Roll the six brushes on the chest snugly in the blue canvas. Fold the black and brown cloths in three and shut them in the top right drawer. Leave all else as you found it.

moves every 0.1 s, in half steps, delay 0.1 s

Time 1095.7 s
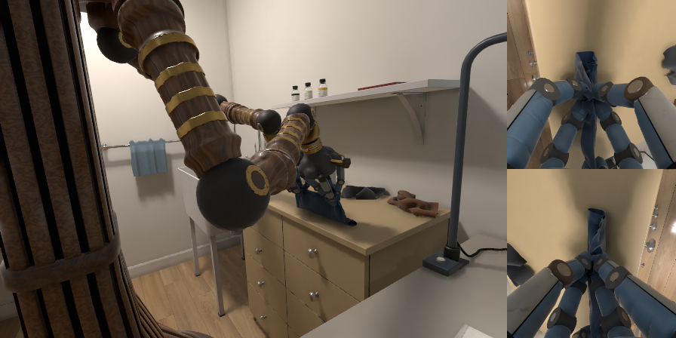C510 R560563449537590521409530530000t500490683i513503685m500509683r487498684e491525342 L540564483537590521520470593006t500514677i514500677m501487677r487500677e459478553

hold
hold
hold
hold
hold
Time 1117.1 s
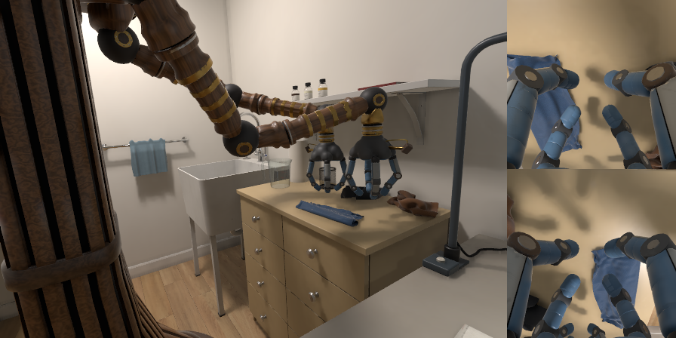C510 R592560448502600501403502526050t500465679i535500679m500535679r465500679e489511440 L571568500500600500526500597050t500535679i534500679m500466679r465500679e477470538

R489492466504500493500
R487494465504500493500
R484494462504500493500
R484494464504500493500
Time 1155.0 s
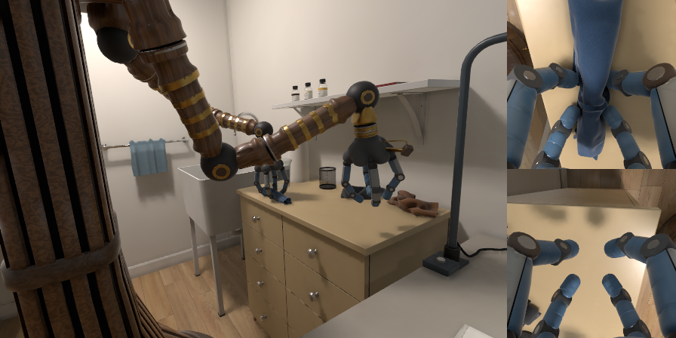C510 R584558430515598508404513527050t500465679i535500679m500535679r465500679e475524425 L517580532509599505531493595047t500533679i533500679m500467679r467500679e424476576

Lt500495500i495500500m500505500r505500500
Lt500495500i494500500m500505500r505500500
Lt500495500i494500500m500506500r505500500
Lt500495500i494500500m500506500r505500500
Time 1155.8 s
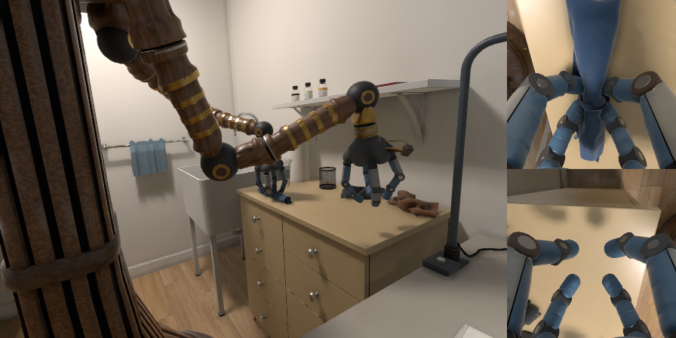C510 R584558430515598508404513527050t500465679i535500679m500535679r465500679e475524425 L517580532509599505531493595024t500522680i522499680m500478680r477500680e424476576

Lt500494500i492501499m500508499r506500500
Lt500493499i496502498m499508498r507499499
Lt500498499m499508499r508499499
Lt500498498m499504498r509499498
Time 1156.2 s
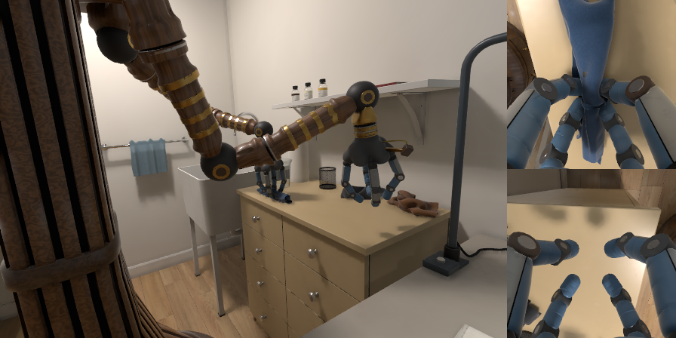C510 R584558430515598508404513527050t500465679i535500679m500535679r465500679e475524425 L517579532509599505531493595018t500519681i521498681m501481681r480501681e424476576

Lt500496498i495502498m498505498r505499498
Lt500492497i491502496m498509495r508498495
Lr508498495
hold
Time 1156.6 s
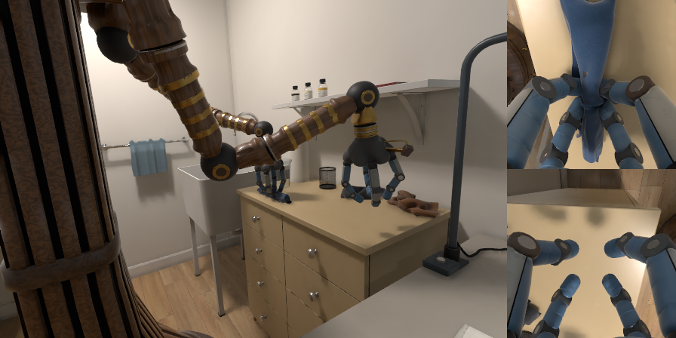C510 R584558430515598508404513527050t500465679i535500679m500535679r465500679e475524425 L518579532509599505531493595016t500518680i520498680m502482681r482502680e424476576

hold
hold
hold
hold
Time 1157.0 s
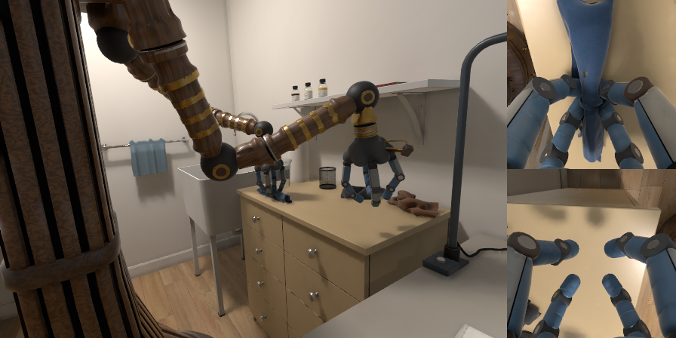C510 R584558430515598508404512527050t500465679i535500679m500535679r465500679e475524425 L518579532509599505531492595016t500518680i520497680m502482681r483502680e424476576

hold
hold
hold
hold
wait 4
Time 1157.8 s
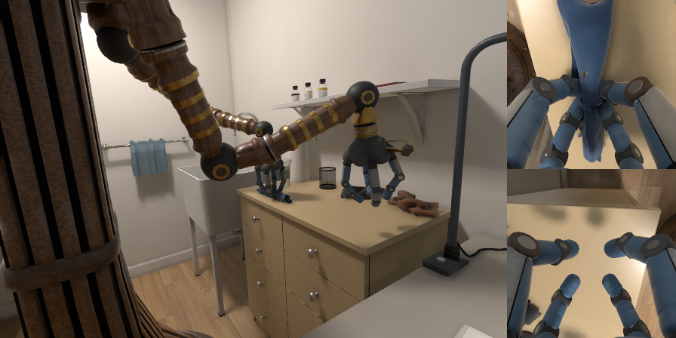C510 R584558430515598508404513527050t500465679i535500679m500535679r465500679e475524425 L518579532509599505531492595016t500518680i520497680m502482681r483502680e424476576

hold
hold
L499496498498500501500
L499490498
L499484498497500503500
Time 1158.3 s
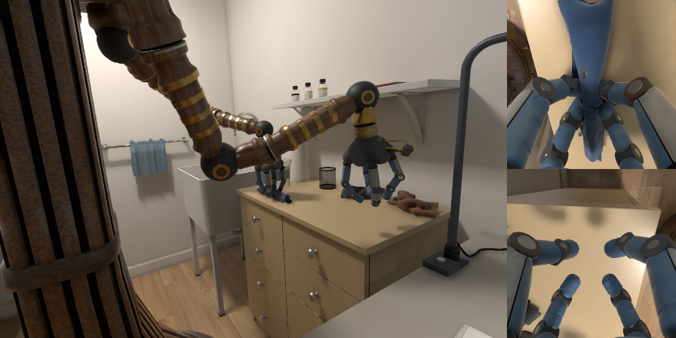C510 R584558430515598508404512527050t500465679i535500679m500535679r465500679e475524425 L518578532508600504531494595015t500517680i520497680m501483680r483502680e424476576

L497478495498500508500
L497474495498500508500
L498474493496500507500
L498480491495500509500
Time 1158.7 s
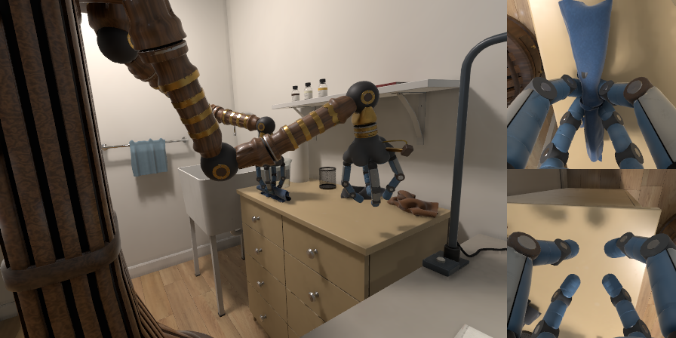C510 R584558430515598508404512527050t500465679i535500679m500535679r465500679e475524425 L517574531504600501531498595014t500517680i520498680m501483680r483502679e426473577

L499486489495500509500
L500490485495500509500
L501490482495500509500
L505492474497500510500
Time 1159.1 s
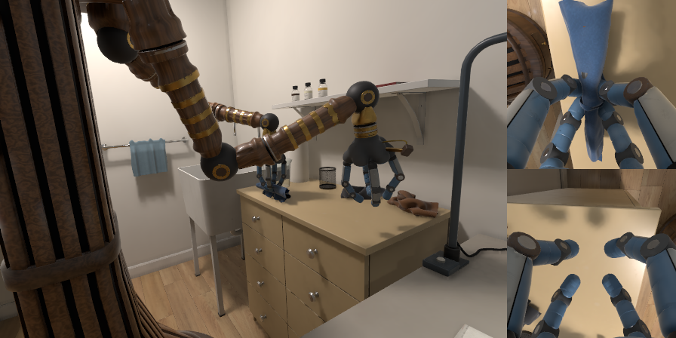C510 R584558430515598508404513527050t500465679i535500679m500535679r465500679e475524425 L517571529497600498531503595014t500517680i520498680m501483680r483502679e430473576

L507492471497498510500
L509492463495498509500
L512492458495500509500
L514494454495500511500e547500474
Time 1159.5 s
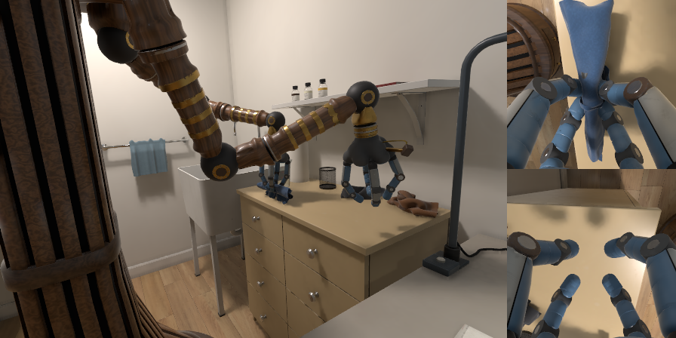C510 R584558430515598508404513527050t500465679i535500679m500535679r465500679e475524425 L519570521489599494530509595014t500517680i520498680m501483680r483502679e437473572

L517494451495500509500e548500472
L518494451495500509500e546504470
L517496449495500509500e548508466
L517496449495498509500e546508464
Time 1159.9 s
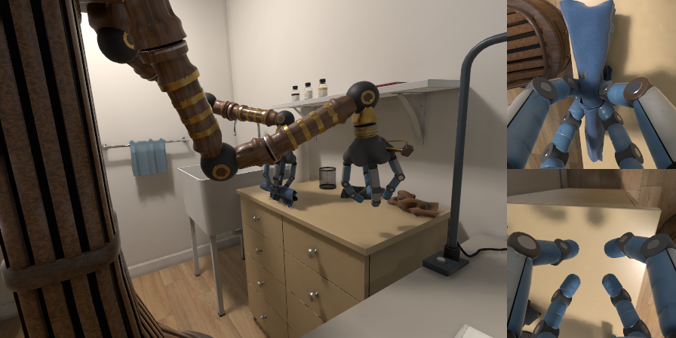C510 R584558430515598508404513527050t500465679i535500679m500535679r465500679e475525425 L523569509481598490529515595014t500517680i520498680m501483680r483502679e447474566

L517496449495498509500e547508462
L517498449495500509500e545506461
L517498451495500509500e543506460
L515498455495500509500e538506461
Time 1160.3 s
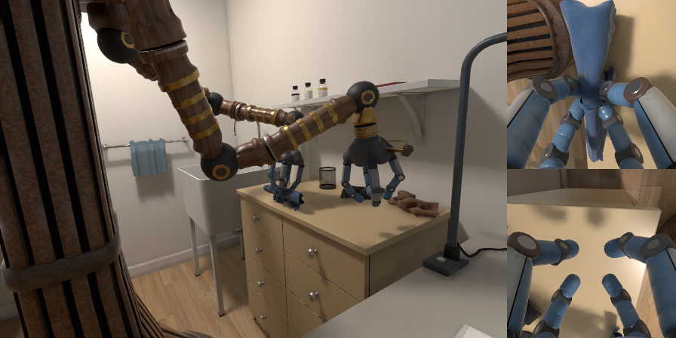C510 R584558430515598508404513527050t500465679i535500679m500535679r465500679e475524425 L527569500475596487527520594014t500517680i520498680m501483680r483502679e456475558

L513498456495500509500e536506463
L514498454496500507500e536506463
L515500455496500505500e535506460
R498498499 L514500454496500505500e533506460
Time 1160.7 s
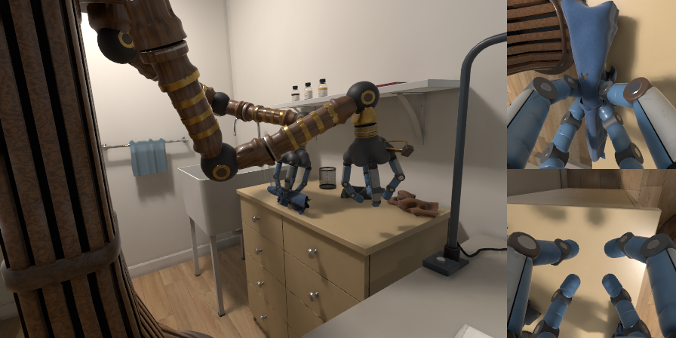C510 R584558430515598508404513527050t500465679i535500679m500535679r465500679e475525425 L530569490469594484526525593013t500516680i519498680m501484680r484502679e464476550

L514500454496500507500e534504456
L516502453496500507500e534504454
L516502453496500507500e535504452
L515502455496500505500e533504451
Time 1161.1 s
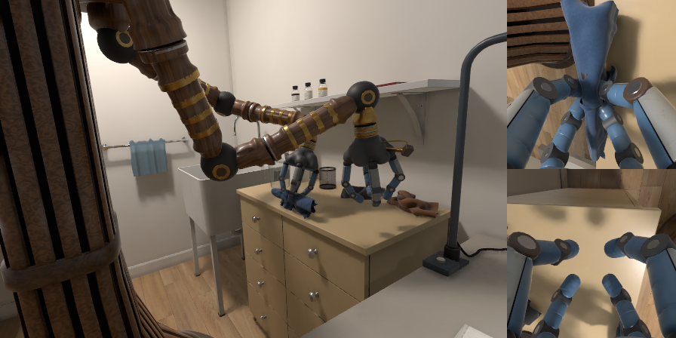C510 R584558430515598508404512527050t500465679i535500679m500535679r465500679e475525425 L534570479463591481524529593013t500516680i519498680m501484680r484502679e471477541

L514500454496498505500e531504453
L513502456496498507500e530504448
L514504460496500507500e530504446
L515504463496500505500e528502448
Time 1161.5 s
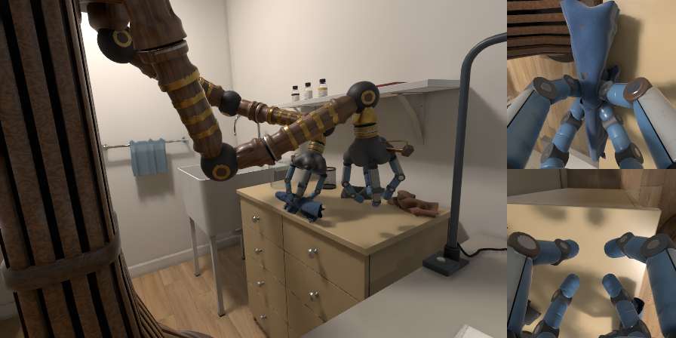C510 R584558430515598508404512527050t500465679i535500679m500535679r465500679e475524425 L538570469458588478522534592012t500516680i519498680m501484680r484502679e477478530

L513506464496500505500e526502447
L511504470496500505500e525502449
L512506474496500505500e523500449
L512512481496500505500
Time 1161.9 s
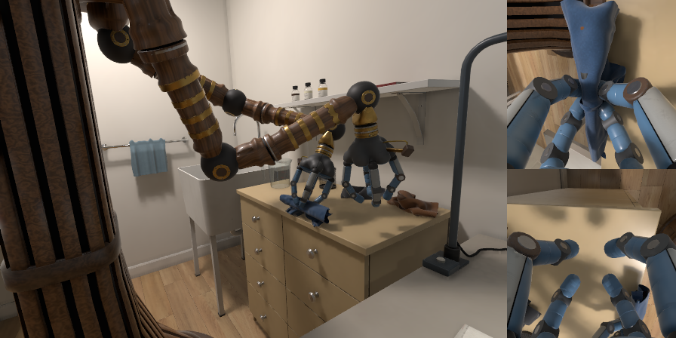C510 R584558430515598508404512527050t500465679i535500679m500535679r465500679e475525425 L540572463454585476520537591012t500516680i519498680m501484680r484502679e482478520

L516518488496500507500
L516520494496500505500
L516520501497500503500
L515514506
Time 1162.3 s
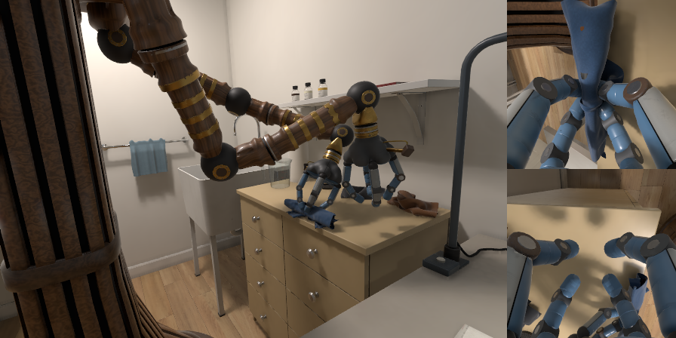C510 R584558429515598508404512527050t500465679i535500679m500535679r465500679e475524425 L545577461449582472518541589012t500516680i519498680m501484680r484502679e487478506

L512510510
L514506510
L512504510
L508502509
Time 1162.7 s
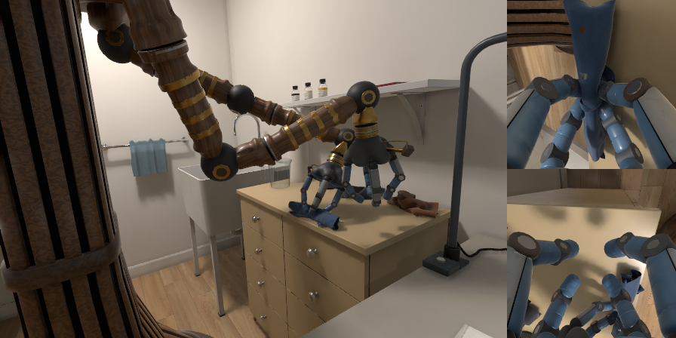C510 R584558430515598508404512527050t500465679i535500679m500535679r465500679e475524425 L548579463450582472518541589012t500516680i519498680m501484680r484502679e489477496

L504500507
hold
L496496501
hold
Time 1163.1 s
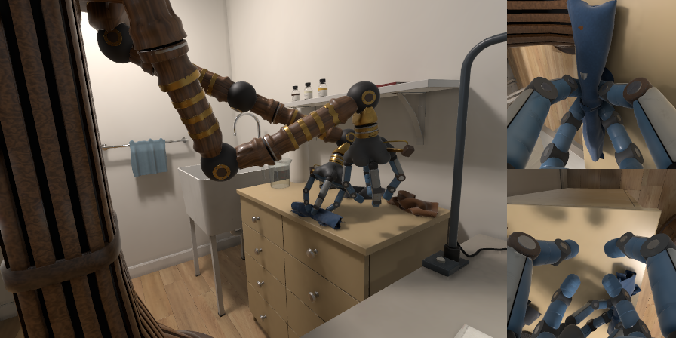C510 R584558429515598508404512527050t500465679i535500679m500535679r465500679e475524425 L550579464450582473518541589012t500516680i519498680m501484680r484502679e491476489

hold
hold
hold
L489496501
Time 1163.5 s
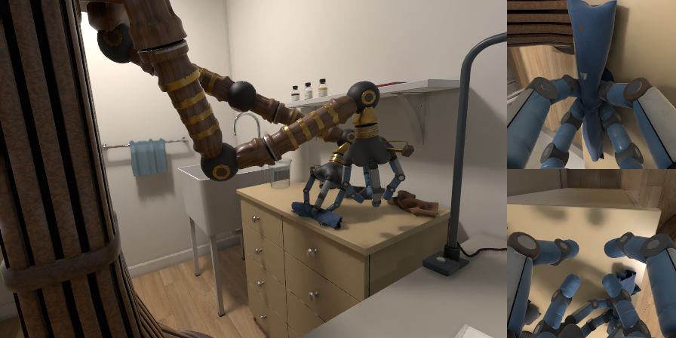C510 R584558429515598508404512527050t500465679i535500679m500535679r465500679e475524425 L550579464450582473518541589012t500516680i519498680m501484680r484502679e491476489

L489496503502500501500
hold
L491496502500500500500
L489496501
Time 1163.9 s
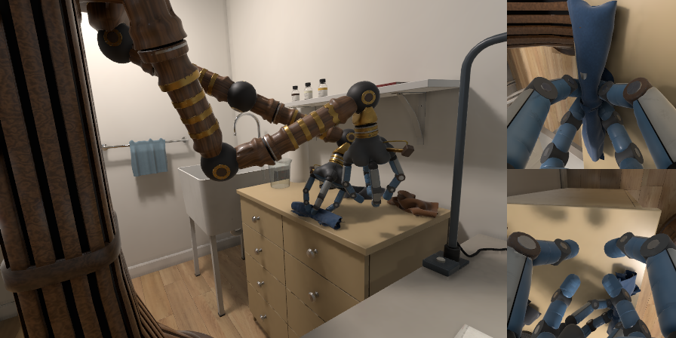C510 R584558429515598508404512527050t500465679i535500679m500535679r465500679e475524425 L550579464449582473518540590012t500516679i519498680m501484680r484502679e491476489

hold
hold
hold
hold
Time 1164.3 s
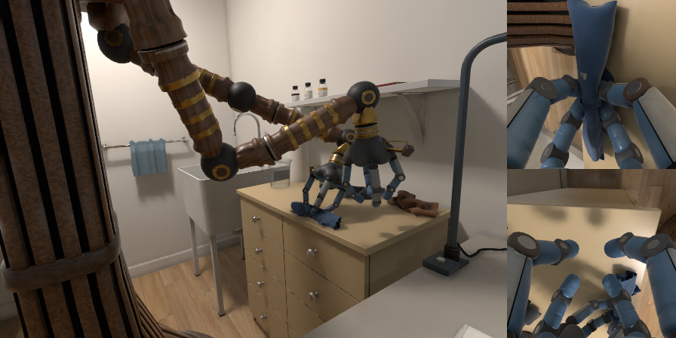C510 R584558430515598508404512527050t500465679i535500679m500535679r465500679e475524425 L549579465449582473518540590012t500516679i519498680m501484680r484502679e490476490

hold
hold
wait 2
L497498503502500494500t500497498i494502497m499505497r504498498
L497498503505500489500t500504499i501502498m499498498r497498499
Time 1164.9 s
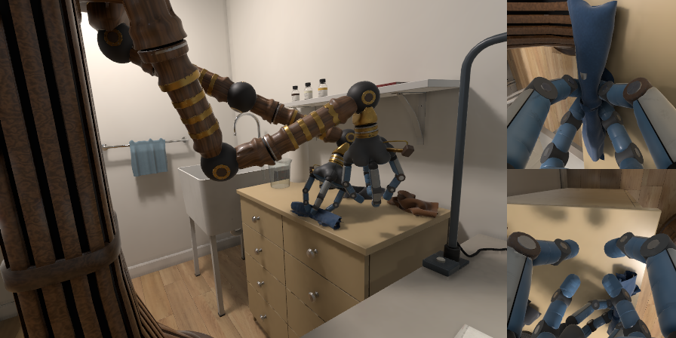C510 R584558429515598509404512527050t500465679i535500679m500535679r465500679e475524425 L550579464451583474519539590012t500516679i519498680m501484679r484502679e490476494

L496496507506500487500t500513499i510502499m499487499r487498499
L496496505506500487500t500517500i515501500m499482500r483498500
L499496502506500487500t500514501m499484501r484499501
L501496502506500485500t500511501r491500501
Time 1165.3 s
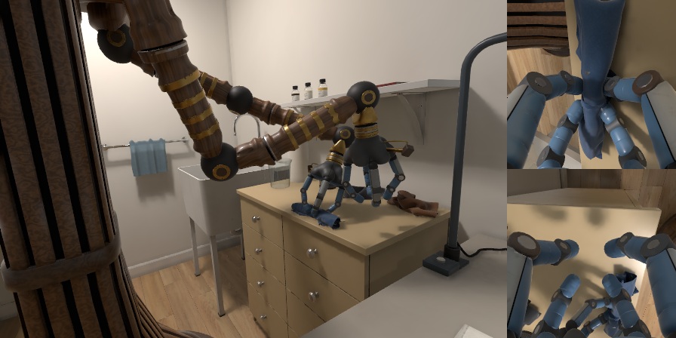C510 R584558430515598508404512527050t500465679i535500679m500535679r465500679e475524425 L550579465458588478522533592036t500527678i529500679m500472678r472500678e486478509

L503496505509498484500t500509501i503500500m500497500e490494543
L503498505509498484500t500507501
L505498506507500483500t500505501
L505498506507500483500t500499500i496500499m500503499r504500499
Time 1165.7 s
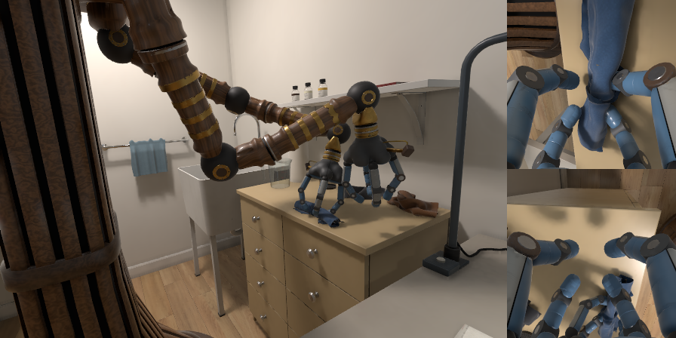C510 R584558429515598508404512527050t500465679i535500679m500535679r465500679e475525425 L552579466469594484525524594050t500536678i534500679m500466679r466500679e484476518

L505498506506500485500t500496499i495500498m500504498r505500498
L505496506506500487500
L507490504506500487500m500502499
L508486507506500487500e501486517
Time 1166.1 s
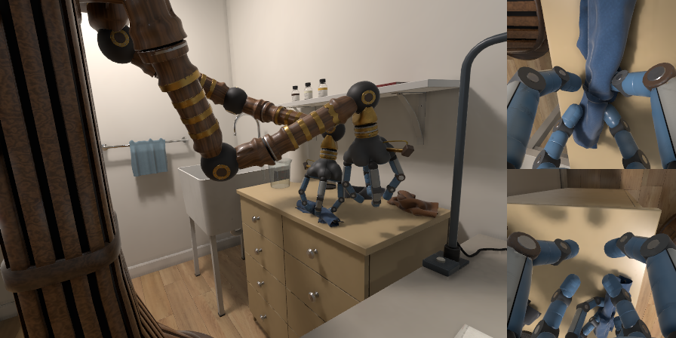C510 R584558430515598508404512527050t500465679i535500679m500535679r465500679e475525425 L554579468479597489527516595044t500533678i529500677m500470677r470500677e482476524

L508480507506500485500
L510472509506500485500
L512464510506500485500
L516460511508500486500t500501501i505500502m500496502r496500502
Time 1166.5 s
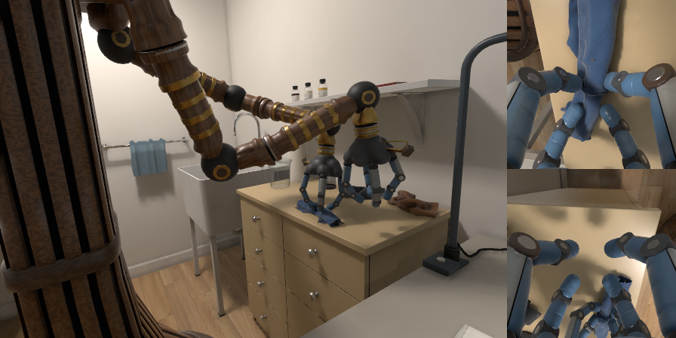C510 R584558430515598508404512527050t500465679i535500679m500535679r465500679e475525425 L557574469490599494529509595043t500533678i529500677m500470677r470500677e481471530

L511468514507500490500
L504476514504500495500
L500478521501498496500
L500474529501496496500
